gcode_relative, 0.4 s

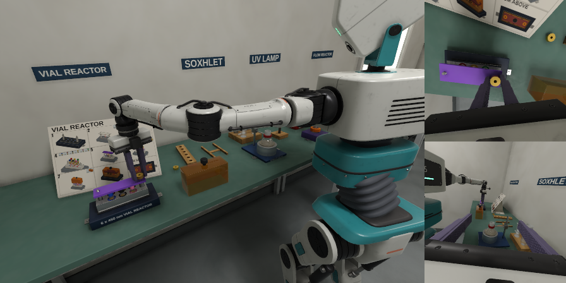R 449 -102 1085, -8 99 -7, 100 8 3, 128. L 203 774 939, 0 0 -100, 56 -83 0, 28. Base. Camera -448 614 1331, 90 -17 -41, -20 -98 -5

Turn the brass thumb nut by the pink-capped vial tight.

T2 G91 G1 X-0.4 Y-0.3 Z0.0 A0.2 B0.3 C-29.8 S18.6
